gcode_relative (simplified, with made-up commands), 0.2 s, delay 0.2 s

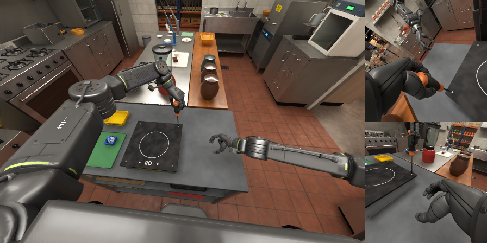R 419 -117 173, -13 51 -85, 97 25 1, 44, tips 12 11 104, 20 67 105, 5 68 105, -8 34 55, -18 33 50. L 585 81 261, 0 0 -100, 40 92 0, 26, tips 13 -18 104, 20 -57 105, 6 -57 105, -9 -36 47, -18 -35 43. Base. Head 6 51. Camera 131 5 720, 62 6 -78, 10 -99 0

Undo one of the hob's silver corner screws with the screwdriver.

T1 G91 G1 X-0.3 Y0.5 Z0.2 A0.0 B0.0 C0.0 S44.3
T2 G91 G1 X0.0 Y0.3 Z0.0 A0.0 B0.0 C0.0 S10.8
